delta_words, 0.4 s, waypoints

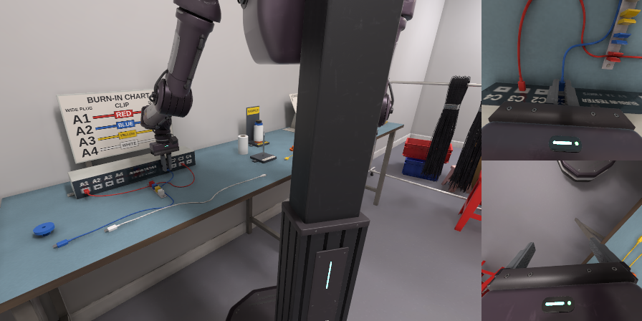R 512 335 1002, 0 100 0, -97 0 23, 110. L -328 413 962, 0 100 0, -76 0 -65, 11. Base. Camera 1230, 0 37 93, 100 1 0

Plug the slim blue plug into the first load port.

R right 0 tipaway 0 L left 10 up 1 away 12 tipaway 2 tipleft 1 close 11 B500500500
